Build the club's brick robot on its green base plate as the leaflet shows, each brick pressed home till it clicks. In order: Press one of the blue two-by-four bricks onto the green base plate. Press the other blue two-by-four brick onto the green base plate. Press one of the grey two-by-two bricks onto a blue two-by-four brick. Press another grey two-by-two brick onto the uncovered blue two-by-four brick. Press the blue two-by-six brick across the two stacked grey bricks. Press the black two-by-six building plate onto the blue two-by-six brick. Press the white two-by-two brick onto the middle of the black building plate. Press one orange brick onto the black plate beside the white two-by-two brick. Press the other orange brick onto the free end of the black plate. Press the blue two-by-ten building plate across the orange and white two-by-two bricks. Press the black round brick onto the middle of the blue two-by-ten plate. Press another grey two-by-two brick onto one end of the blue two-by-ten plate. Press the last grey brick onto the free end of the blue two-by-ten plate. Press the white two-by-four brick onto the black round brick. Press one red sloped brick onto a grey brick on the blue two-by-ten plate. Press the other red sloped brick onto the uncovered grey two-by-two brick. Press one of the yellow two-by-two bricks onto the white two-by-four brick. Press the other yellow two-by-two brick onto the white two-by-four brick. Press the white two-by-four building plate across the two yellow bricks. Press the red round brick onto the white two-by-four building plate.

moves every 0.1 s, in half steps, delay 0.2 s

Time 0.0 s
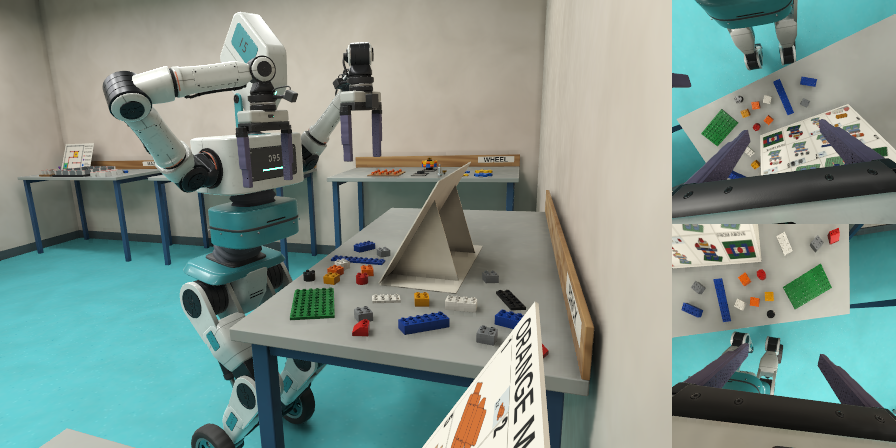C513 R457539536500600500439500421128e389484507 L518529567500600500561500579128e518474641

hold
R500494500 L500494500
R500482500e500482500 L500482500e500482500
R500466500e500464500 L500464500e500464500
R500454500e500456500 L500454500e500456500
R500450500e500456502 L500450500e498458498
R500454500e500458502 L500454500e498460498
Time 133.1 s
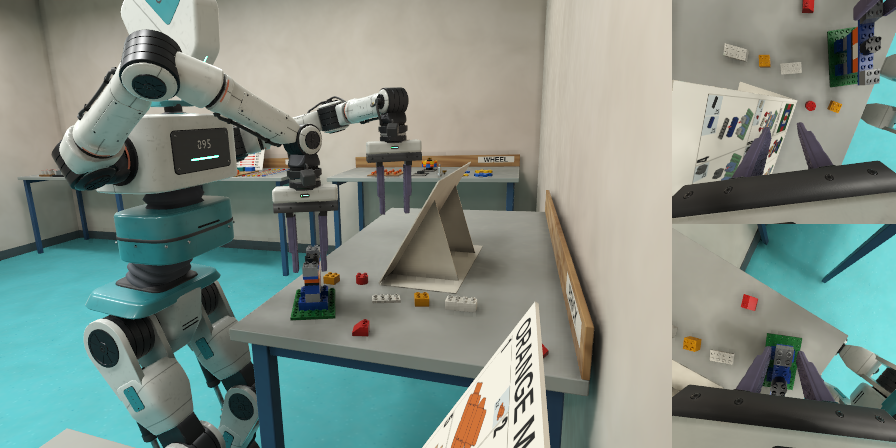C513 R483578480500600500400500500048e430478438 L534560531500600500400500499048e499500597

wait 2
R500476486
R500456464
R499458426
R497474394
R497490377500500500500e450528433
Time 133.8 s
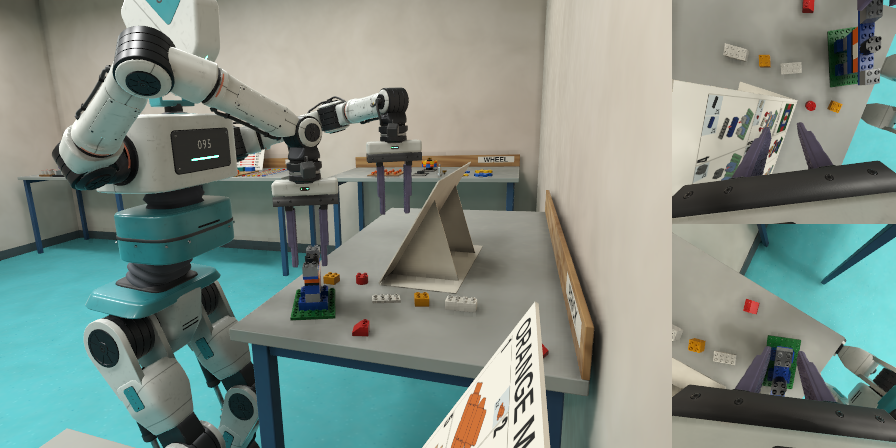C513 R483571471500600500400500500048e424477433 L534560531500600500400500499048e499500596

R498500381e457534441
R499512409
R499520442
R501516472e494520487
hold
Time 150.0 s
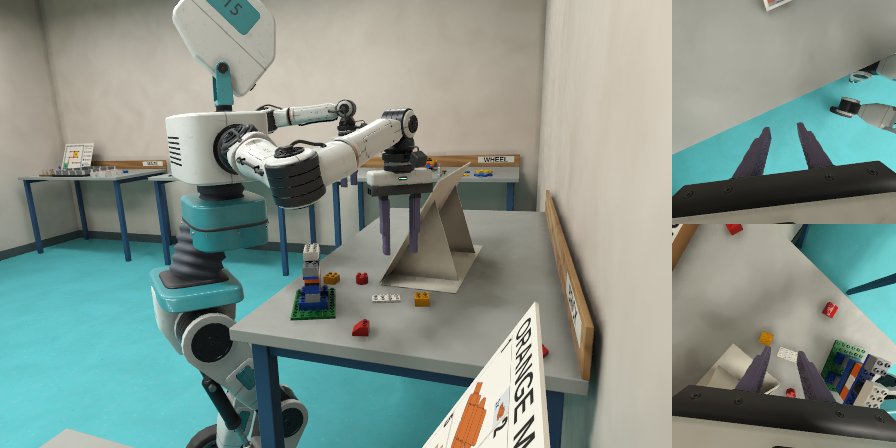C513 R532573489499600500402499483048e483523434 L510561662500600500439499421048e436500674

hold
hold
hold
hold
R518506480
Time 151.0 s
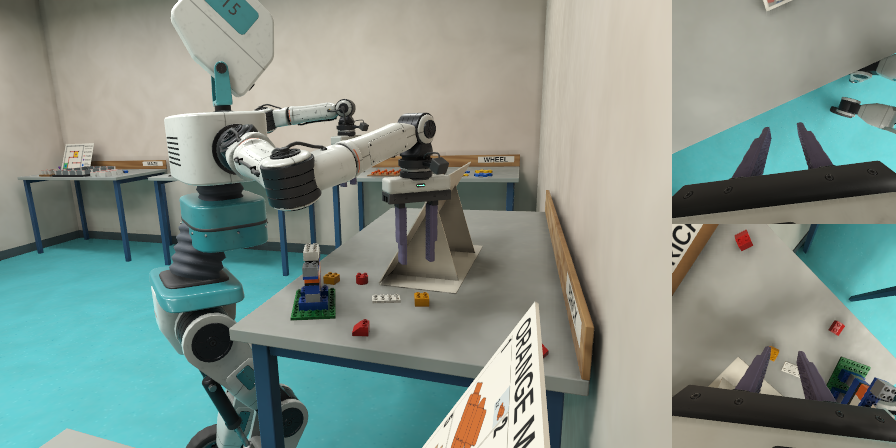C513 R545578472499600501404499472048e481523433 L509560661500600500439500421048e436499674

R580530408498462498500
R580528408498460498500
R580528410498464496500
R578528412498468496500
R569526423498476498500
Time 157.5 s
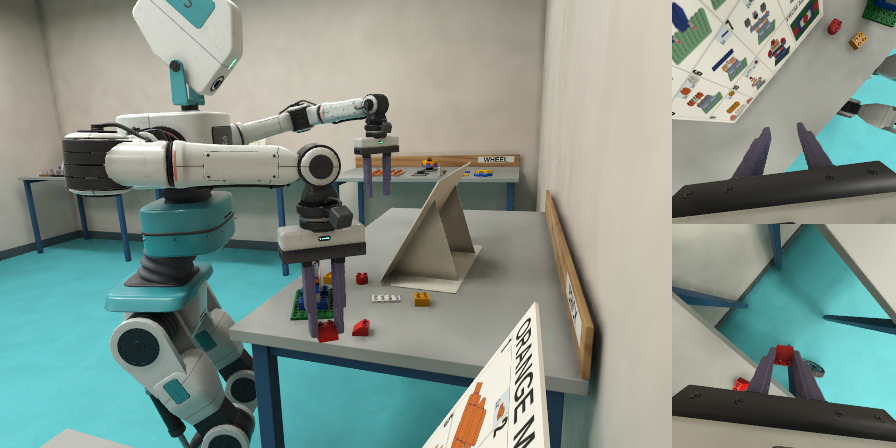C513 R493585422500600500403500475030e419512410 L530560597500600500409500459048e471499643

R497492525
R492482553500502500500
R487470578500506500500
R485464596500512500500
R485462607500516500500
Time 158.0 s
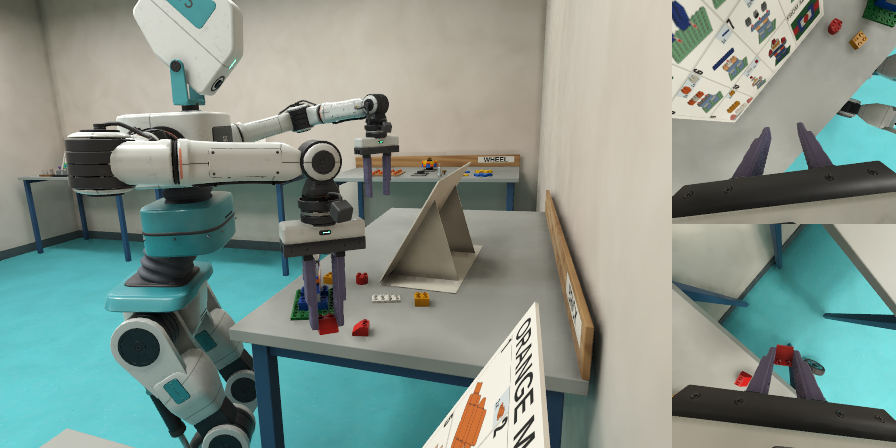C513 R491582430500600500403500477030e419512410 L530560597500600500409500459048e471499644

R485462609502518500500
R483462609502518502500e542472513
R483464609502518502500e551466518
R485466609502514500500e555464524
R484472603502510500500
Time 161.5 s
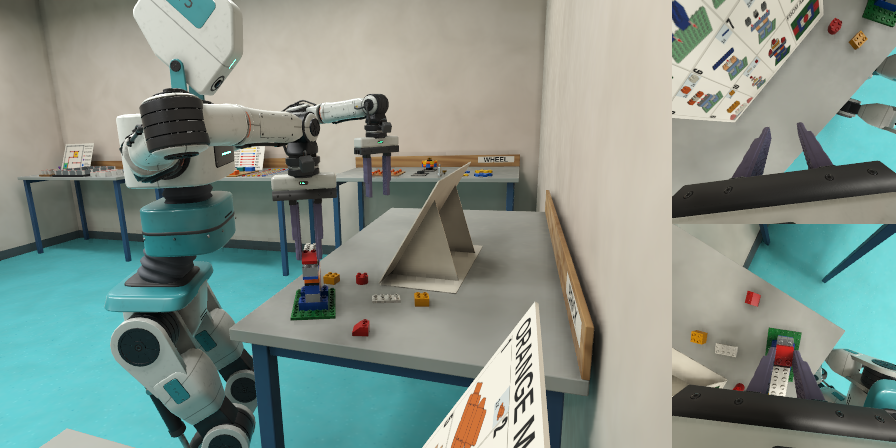C513 R483572483500600500400500500030e442501420 L530560597500600500409500459048e471499643

R502512498
R500520500
R500522500
hold
hold
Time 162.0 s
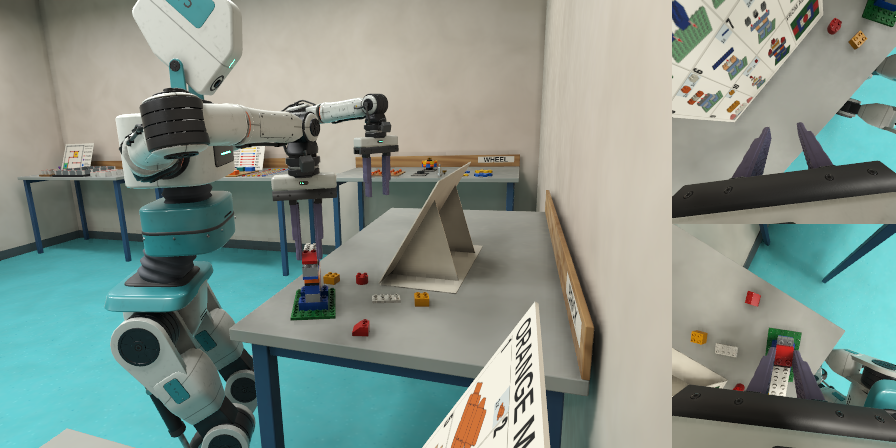C513 R483572483501600500400501499030e442501420 L529560597500600500409500459048e471499643

hold
R501510490500496502500
R502500482500494502500
R502500484500496500500
hold
R500502500
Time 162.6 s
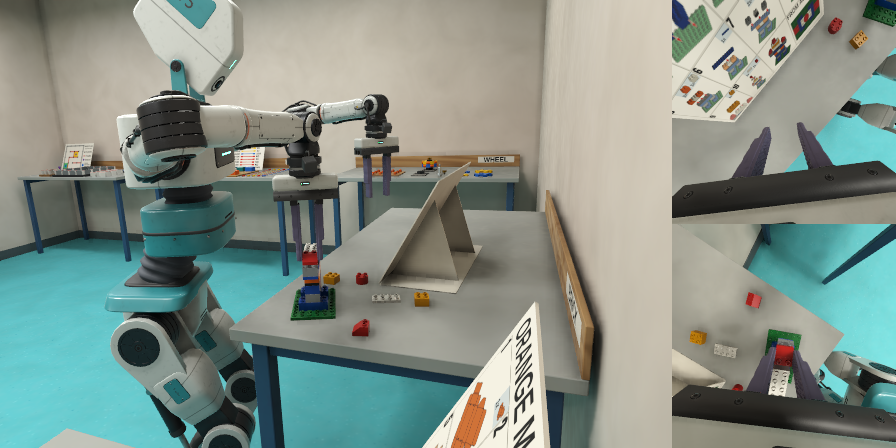C513 R483572481500600500400500496030e441502419 L530560597500600500409500459048e471499644

R502502502e502490504
R502502500
R500502496
R498502498
R496504500
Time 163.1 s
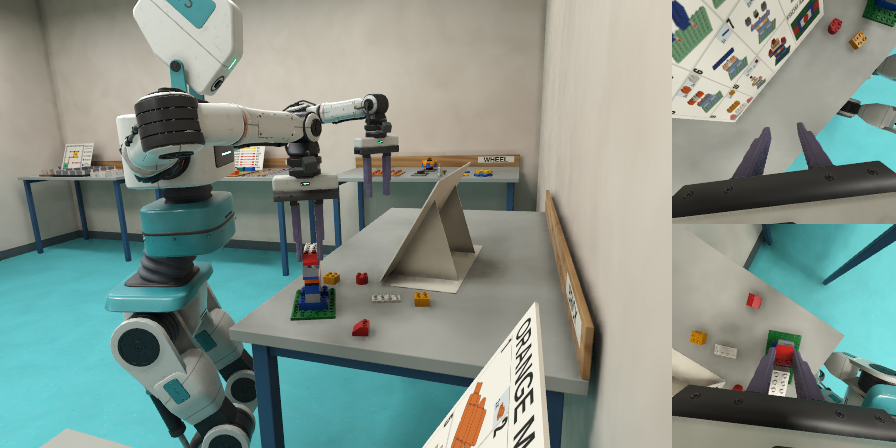C513 R483572480500600500400500496030e440501419 L530560597500600500409500459048e471499644

R498512500
R500520500
hold
R500522500
hold
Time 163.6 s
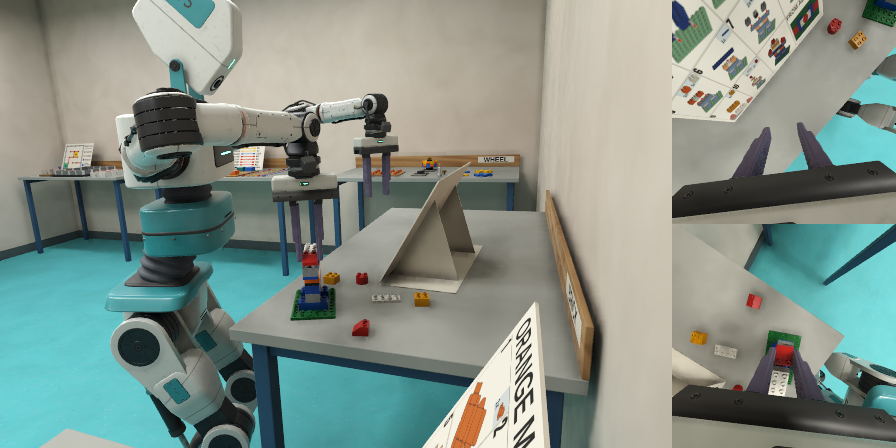C513 R483572480500600500400500496030e440501419 L529560597500600500409500459048e471499643

hold
R499510508500504500500
R500500514500508500500
R500500514
hold
R500502500500502500500
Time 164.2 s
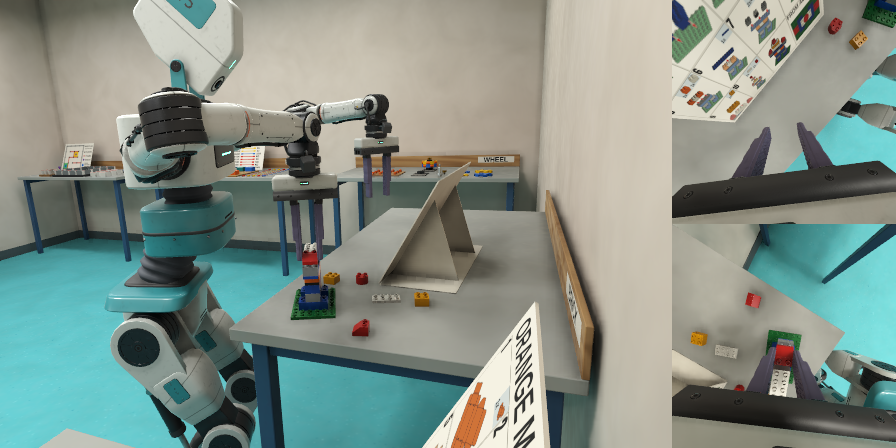C513 R483572483500600500400500500030e442500420 L530560597500600500409500459048e471499644

R500502496
R498502498
hold
R500502502
R502504504
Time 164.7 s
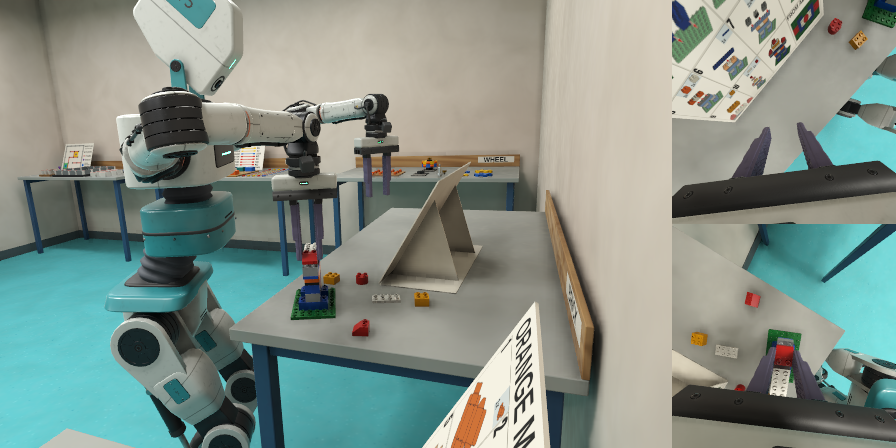C513 R483572482501600500400501501030e442501420 L530560597500600500409500459048e471499644

R500512502
R500520498
hold
hold
hold
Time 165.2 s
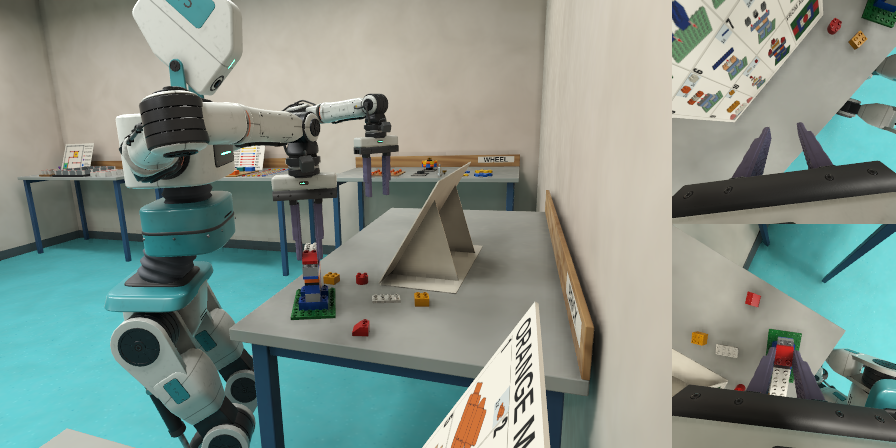C513 R483572483501600500400501500030e442501420 L529560597500600500409500459048e471499644

hold
R500510502
R502500504
hold
hold
R500502500
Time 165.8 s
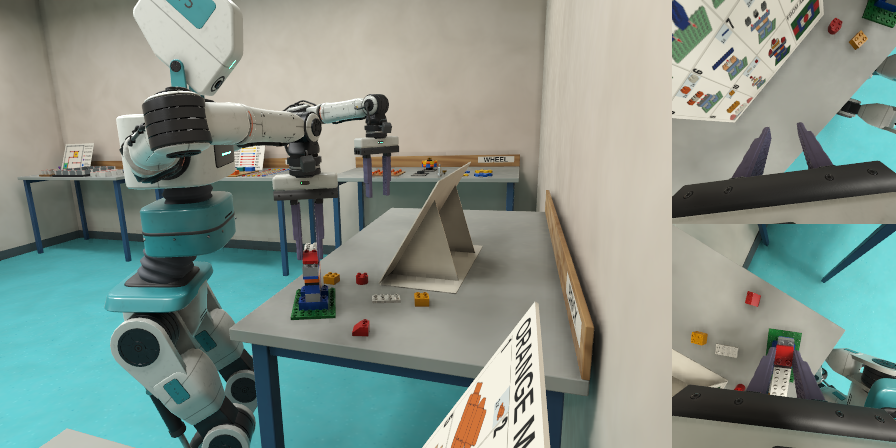C513 R483572483500600500400500500030e443500420 L530560597500600500409500459048e471499644

R502502498
R500502498
R498502498
R498502500
R500504504
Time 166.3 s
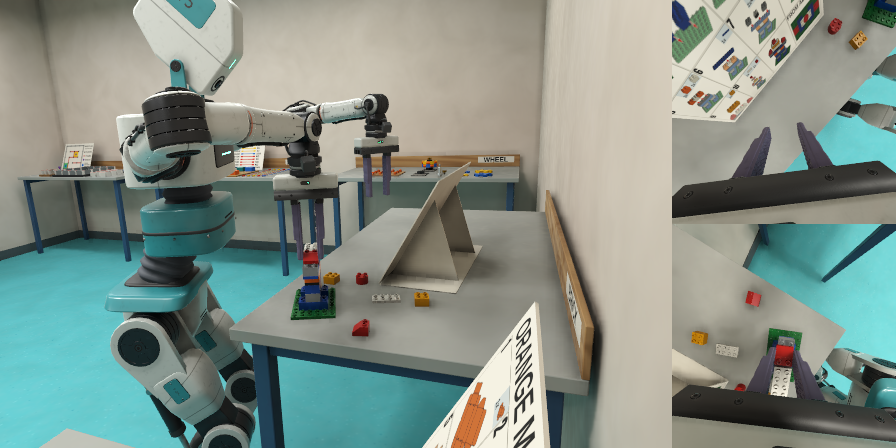C513 R483572483500600500400500501030e443501420 L530560597500600500409500459048e471499644

R500512502
R500520500
R500522498
hold
hold
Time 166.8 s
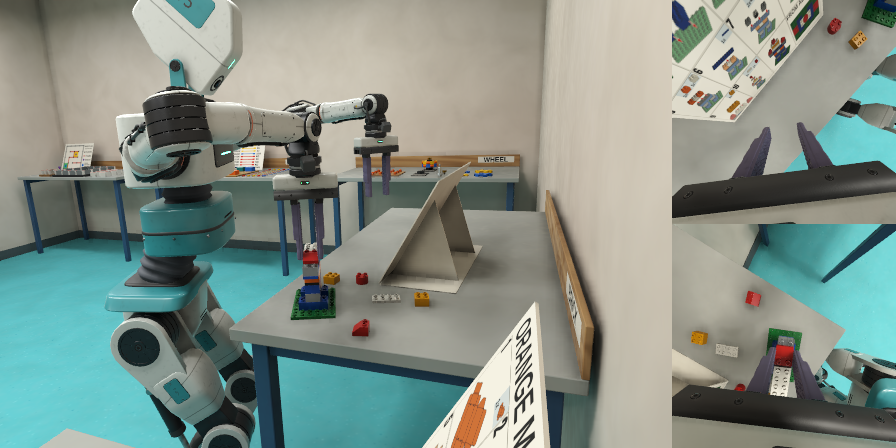C513 R483572483500600499400500500030e443500420 L529560597500600500409500459048e471499643

R499510490502492500500
R498500482502486500500
R498500482500490500500
hold
R500502500
R500502500
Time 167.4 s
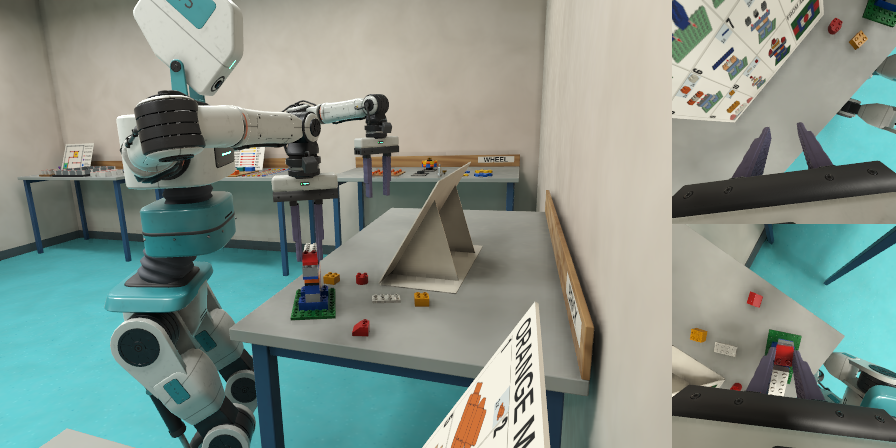C513 R483572481500600501400500494030e440502418 L530560597500600500409500459048e471499643

hold
R498502502
R500502502
R502504502
R502512500
R500520500
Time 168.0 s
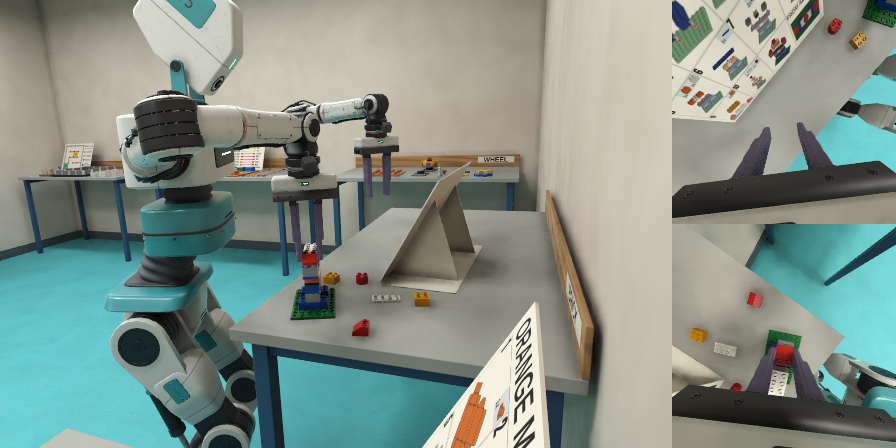C513 R483572481500600500400500494030e441502419 L530560597500600500409500459048e471499643

hold
hold
R500508498
R500500498
hold
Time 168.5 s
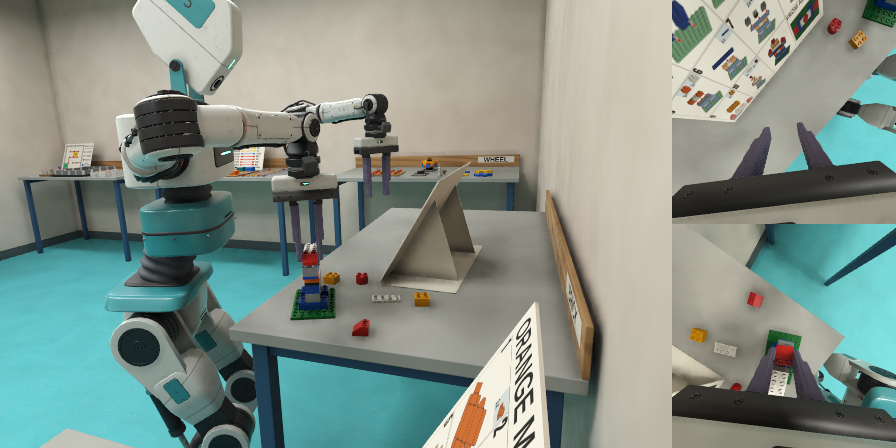C513 R483572481501600500400501494030e440502419 L530560597500600500409500459048e471499644

hold
R502502500
R504502500
R502502498
R498502498
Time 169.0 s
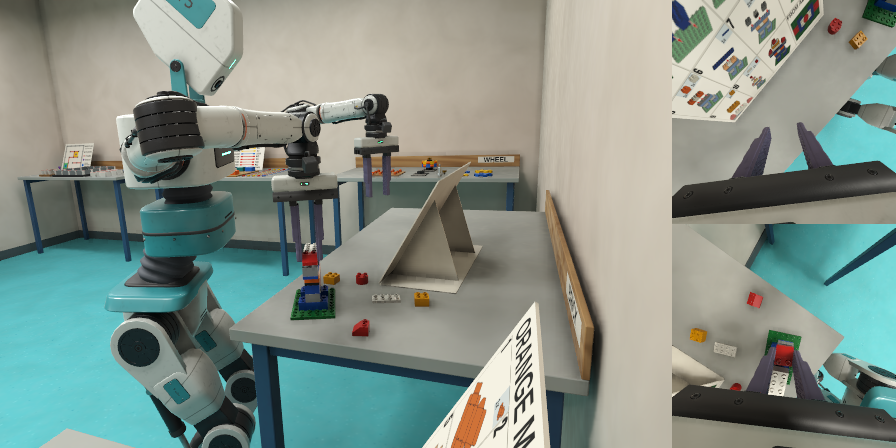C513 R483572481500600500400500494030e440502419 L530560597500600500409500459048e471499644

R496502502
R498504504
R500512502
R500520500500498502500
Re502498502
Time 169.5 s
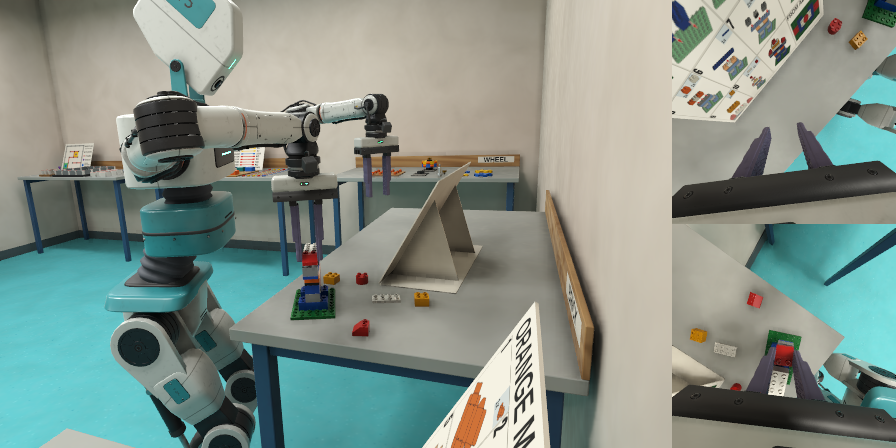C513 R483572481501600500400501494030e441502419 L530560597500600500409500459048e471499643

hold
hold
hold
R500508498500508500500
R500500498500516500500
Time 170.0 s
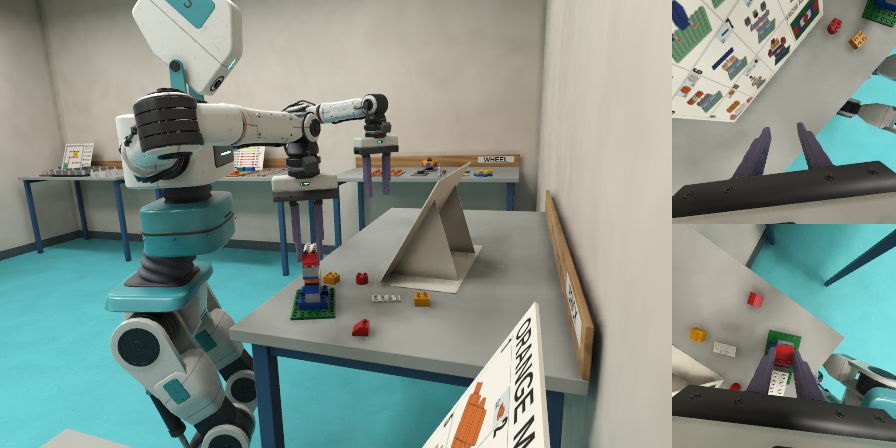C513 R483572481500600500400500493030e441501419 L529560597500600500409500459048e471499643

R500498498
R500500500500504500500
hold
R502502500
R502502498
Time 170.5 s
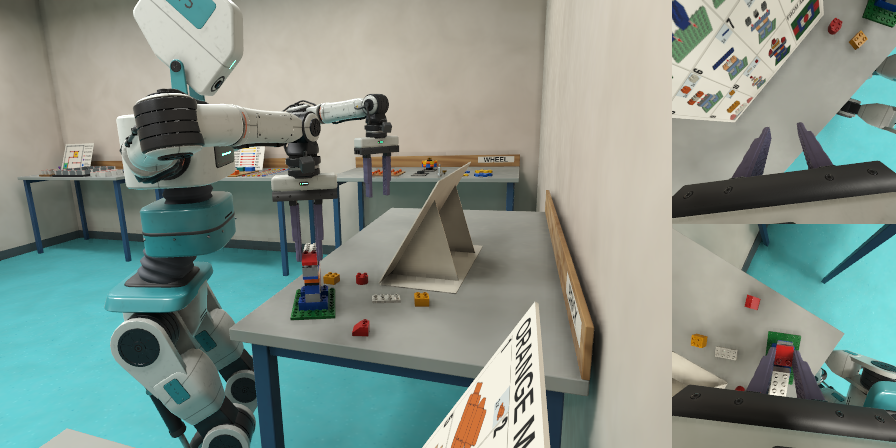C513 R483572481500600500400500500030e440501419 L530560597500600500409500459048e471499644

R500502496
R498502498
R496504502
R498510504
R500518502
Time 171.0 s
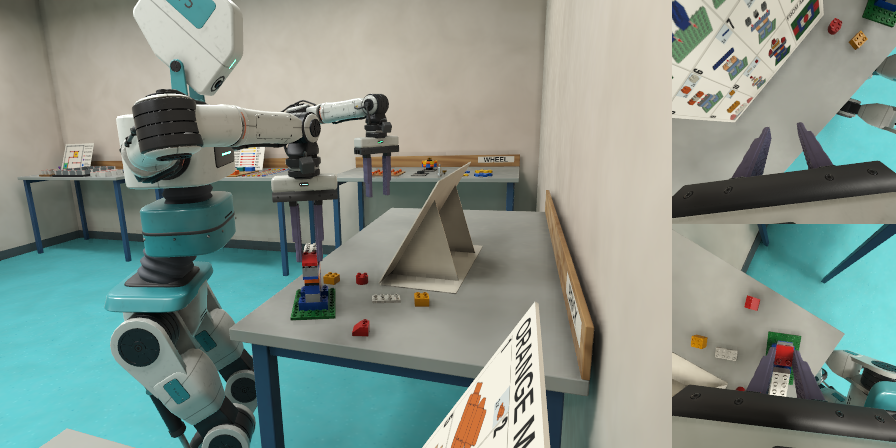C513 R483572480500600500400500501030e440501418 L530560597500600500409500459048e471499643

hold
R500512500
hold
hold
R500506500
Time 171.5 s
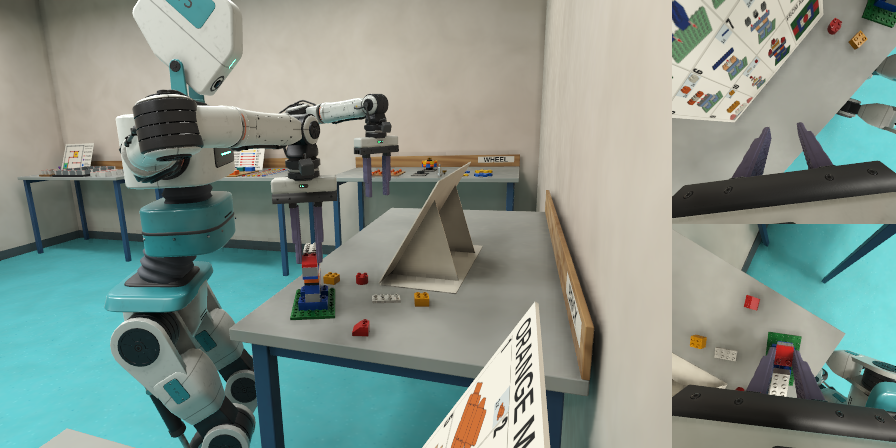C513 R483573480501600500400501501030e440502418 L530560597500600500409500459048e471499643

R500500500500500502518
hold
hold
hold
hold
hold
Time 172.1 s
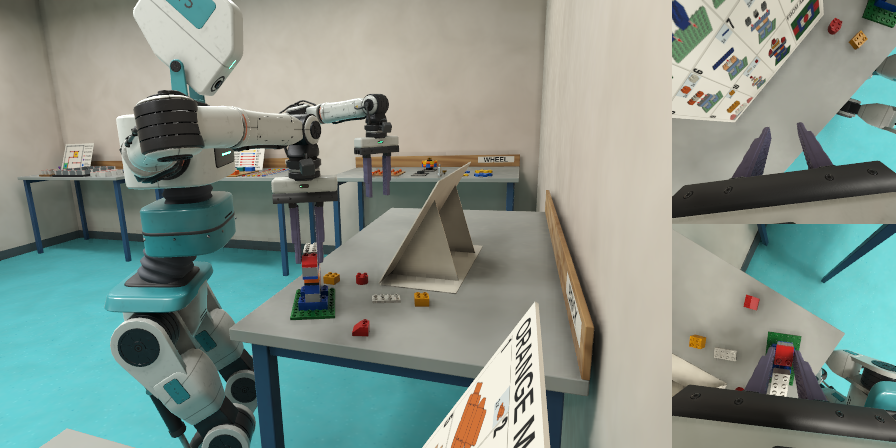C513 R483573480500600500400500500048e440502419 L530560597500600500409500459048e471499644

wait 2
R502472498500494500500
R507448493500484500500
R525456477500462500500
R543480459500440500500
R547510456500428500500e500508498
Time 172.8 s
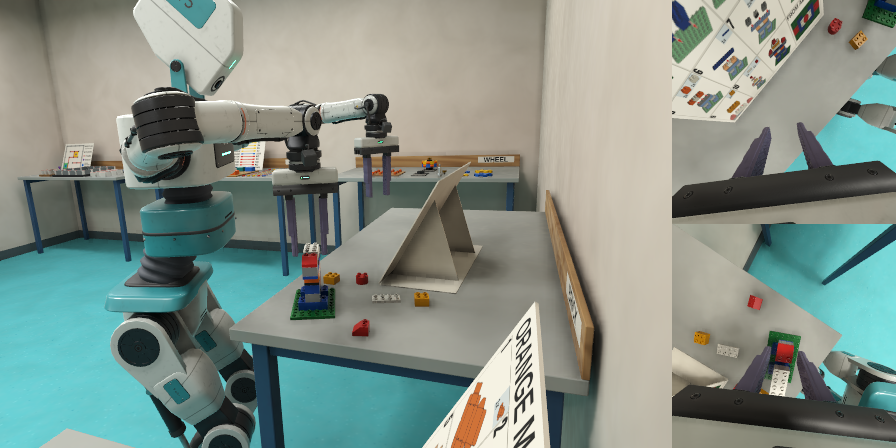C513 R484566479500600500400500491048e440500418 L530560597500600500409500459048e471499643

R544532461500426500500e502506500
R538544467498426498500
R535548470498426498500
R535552472500424500500
R535556472500426500500
